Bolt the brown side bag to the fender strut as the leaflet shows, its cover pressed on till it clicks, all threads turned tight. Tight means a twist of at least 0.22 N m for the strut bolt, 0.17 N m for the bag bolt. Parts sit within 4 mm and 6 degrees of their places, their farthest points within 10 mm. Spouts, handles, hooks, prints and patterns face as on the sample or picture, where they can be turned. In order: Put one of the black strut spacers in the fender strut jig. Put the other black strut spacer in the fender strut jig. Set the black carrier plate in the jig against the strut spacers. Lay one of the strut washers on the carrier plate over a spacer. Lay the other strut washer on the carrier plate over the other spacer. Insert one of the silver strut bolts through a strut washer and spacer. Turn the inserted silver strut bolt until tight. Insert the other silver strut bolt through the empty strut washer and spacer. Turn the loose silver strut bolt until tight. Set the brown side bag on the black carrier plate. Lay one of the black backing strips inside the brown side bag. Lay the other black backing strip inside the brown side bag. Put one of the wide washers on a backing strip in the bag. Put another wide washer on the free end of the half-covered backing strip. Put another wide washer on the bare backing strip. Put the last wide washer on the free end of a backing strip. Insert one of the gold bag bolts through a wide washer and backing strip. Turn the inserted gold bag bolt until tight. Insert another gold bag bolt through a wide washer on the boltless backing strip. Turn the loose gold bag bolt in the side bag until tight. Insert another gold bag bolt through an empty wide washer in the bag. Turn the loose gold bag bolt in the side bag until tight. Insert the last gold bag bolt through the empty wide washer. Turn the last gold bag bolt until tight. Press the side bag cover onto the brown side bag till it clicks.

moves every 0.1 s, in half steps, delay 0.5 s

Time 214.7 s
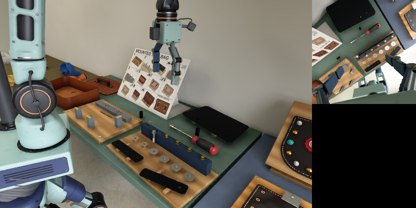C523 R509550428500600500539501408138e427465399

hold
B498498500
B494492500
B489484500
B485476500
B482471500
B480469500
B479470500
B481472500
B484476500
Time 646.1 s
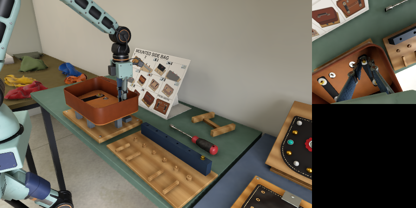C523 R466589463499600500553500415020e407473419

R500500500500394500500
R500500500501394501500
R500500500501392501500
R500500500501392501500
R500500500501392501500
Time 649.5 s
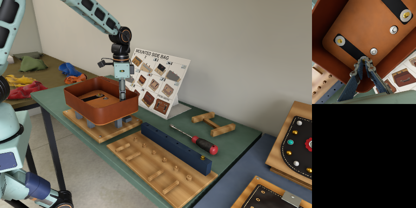C523 R466589463499600499483501598010e415475408

R501500501500608500500
R501500501501610499500
R501500501500610497500
R501500501499610499500
R501500501499610499500
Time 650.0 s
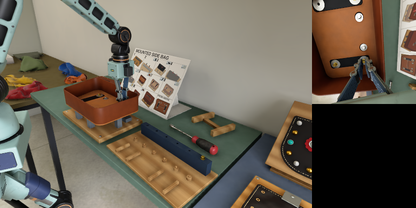C523 R466590463499600500568501573010e412474412

R501500501499608499500
R501500501501608499500
R501500501501608499500
R501500501499610499500
R501500501499608499500
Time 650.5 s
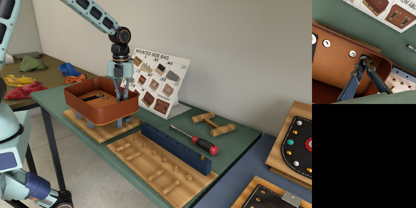C523 R466590463499600500598501479010e409473416

R501500501500608497500
R501500501500610497500
R501500501499610499500
R501500501499608499500
R500500500500608497500
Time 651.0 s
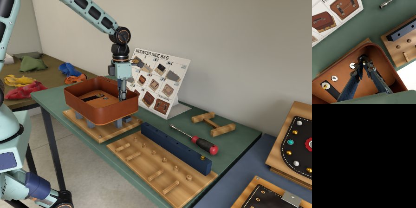C523 R466590463499600499533500406010e406473420

R500500500500610497500
R500500500501608499500
R500500500501608499500
R500500500499610499500
R500500500499610499500
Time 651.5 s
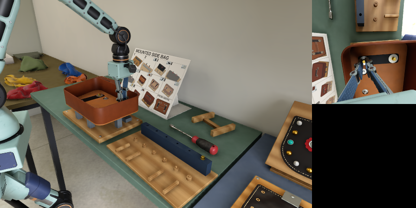C523 R466590463499600499436499423010e404473424

R500500500499610499500
R500500500499608499500
R500500500499584499500
R500500500500540500500
hold
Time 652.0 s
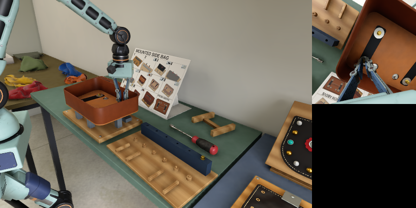C523 R466590463499600499401499515010e401474428

hold
R500500500499500499510
hold
hold
hold
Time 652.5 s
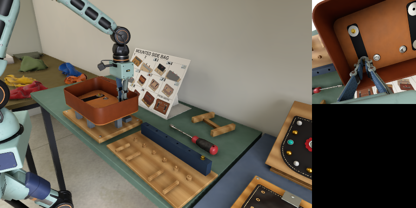C523 R466590463499600499433500575010e399474432

R500500500503496500500
R500500500503484500500
R500500500503466500500
R500500500501434499500
R500500500501406499500
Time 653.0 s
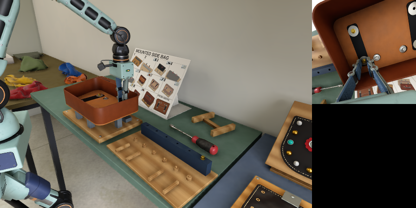C523 R466590463499600499434500575020e399474432

R500500500500394500500
R500500500500392500500
R500500500501392501500
R500500497501392501500
R500500500500390500500
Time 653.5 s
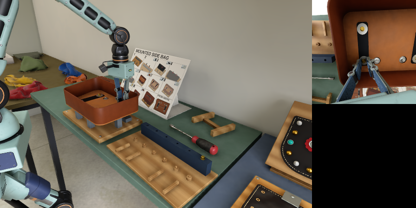C523 R466590463500600500411500545020e399474430

R500500500500392500500
R500500500501392501500
R500500500501390501500
R500500500501392499500
R500500500501392499500
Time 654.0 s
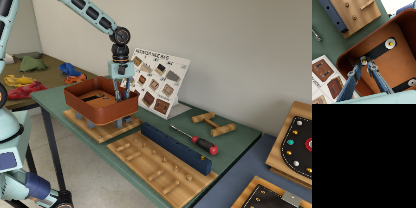C523 R466590463499600501415500447020e402473425

R500500500500392500500
R500500500500390500500
R499500501500390500500
R500500500500392500500
R501500501500392500500
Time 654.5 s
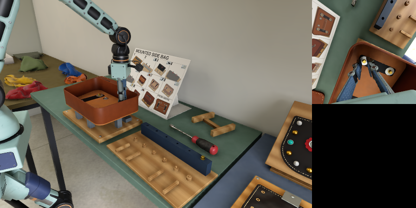C523 R466590463499600501500501400020e405473421

R500500500501394501500
R500500500501390501500
R500500500500390500500
R500500500500392500500
R500500500500392500500
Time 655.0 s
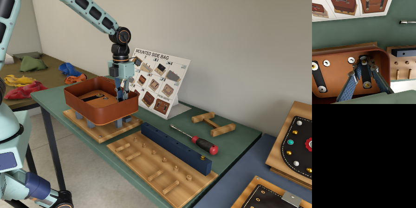C523 R466590463499600500586501449020e408473418

R500500500501390499500
R500500500500390500500
R500500500500394500500
R500500500501392501500
R500500500501390501500
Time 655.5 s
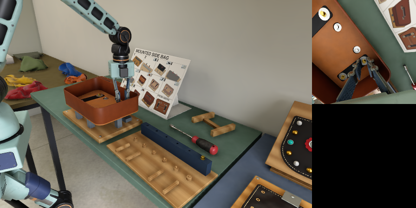C523 R466590463499600500589501546020e411474414

R500500500500392500500
R500500500501392499500
R500500500501400501500e521508470
R500502500500438500500
R501502501500478500500
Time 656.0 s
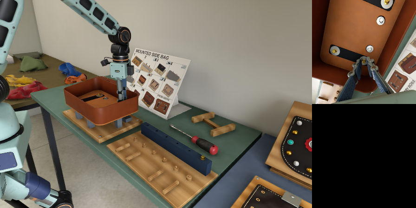C523 R466590463499600500507500600020e414474410

hold
hold
R500500500500500500480
hold
hold
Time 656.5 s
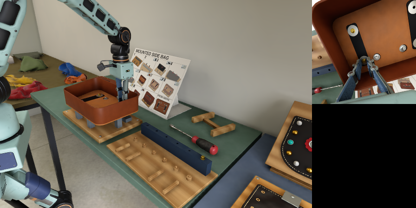C523 R466590463500600500435500576020e418476404

hold
hold
hold
R500500500501508501500
R499500499500546500500
R499500499500588500500
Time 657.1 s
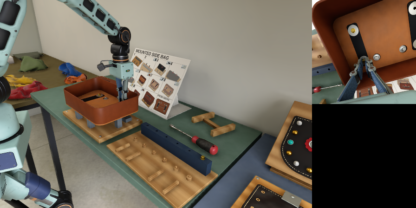C523 R466590463500600500433500575010e418476404

R497500500500608500500
R497500500500612500500
R499500501500612500500
R499500501500610500500
R499500501500612500500
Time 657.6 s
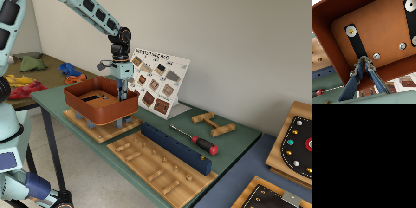C523 R466590463500600500445500583009e417476405

R499500501499612499500
R499500501499612499500
R500500503501612499500
R500500503501612499500
R500500503501612499500
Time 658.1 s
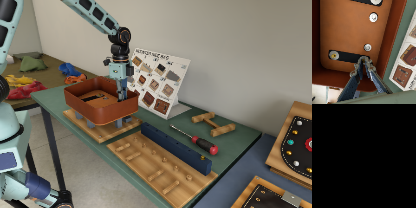C523 R466590463500600500533500594009e413474410

R500500503500612500500
R500500503500610500500
R500500503501610499500
R501500501501612499500
R503500503501612499500
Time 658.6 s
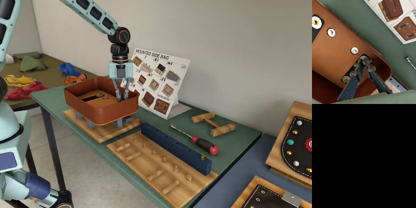C523 R466590463500600500600500508009e409473415

R503500503500612500500
R501500501499612499500
R503500500500610497500
R503500500500612497500
R503500500501610499500
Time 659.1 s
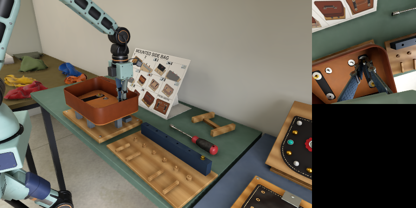C523 R466590463500600500557500418009e407473419

R503500500500612500500
R501500499500610500500
R501500499499610499500
R501500499499610499500
R501500499499612499500
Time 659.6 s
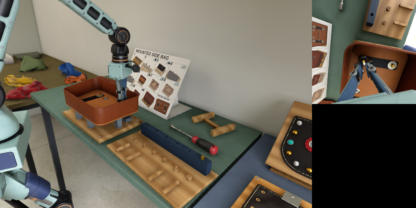C523 R466590463499600500457499410009e404473423

R500500497499610499500
R500500497499610499500
R500500497499604499500
R499500499499566499500
hold
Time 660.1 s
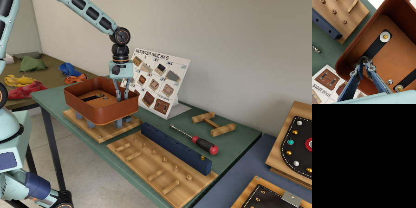C523 R466590464499600500400499492009e402473427

R499500499500504500500
hold
R499500499500498500510
hold
hold
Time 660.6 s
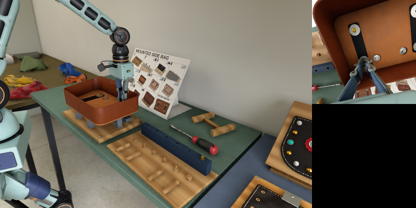C523 R466590464500600500432499573009e399474430

hold
R500500500500492500500
R500500500500454500500
R500500500500412500500
R500498500500394500500
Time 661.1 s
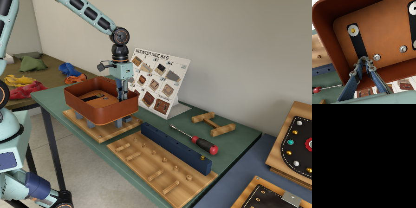C523 R466590463500600500433500574016e399474430

R500498500500390500500
R500500500500388500500
R500502500499390501500
R500500500499390501500
R500500500500390500500
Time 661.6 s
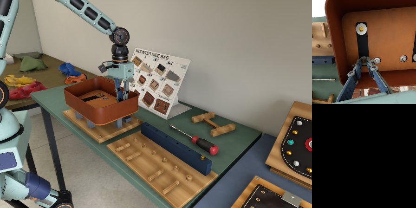C523 R466590463500600500412500548020e400473429

R500500500500388500500
R500500500500390500500
R500500500500390500500
R500500500499390501500
R500500500499388501500
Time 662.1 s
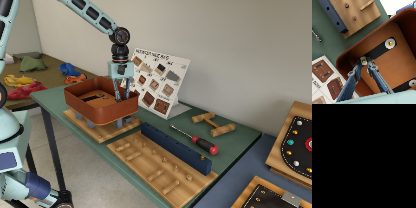C523 R466590463500600500410500457020e403473425

R500500500501388501500
R500500500501390501500
R500500500500390500500
R500500500499390499500
R500500500500390500500
